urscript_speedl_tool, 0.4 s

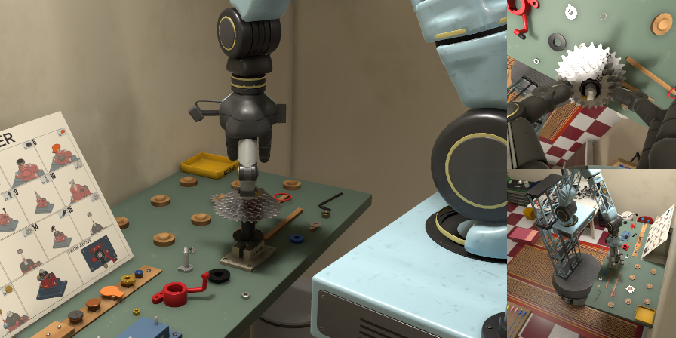R -11 472 1134, -1 100 1, 0 -1 100, 57, tips 0 -41 165, 30 125 157, 0 39 167, -30 122 159. Camera 618, 0 36 93, 100 0 0

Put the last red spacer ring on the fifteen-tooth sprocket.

speedl(in_tool([-0.014, 0.047, -0.104, -0.02, 0.00, 0.47]), a=5)
rq_move(178)
set_thumb([0.000, 0.013, -0.016])
set_index([0.000, 0.000, 0.000])
set_middle([0.000, -0.017, -0.017])
set_ring([0.000, 0.000, 0.000])
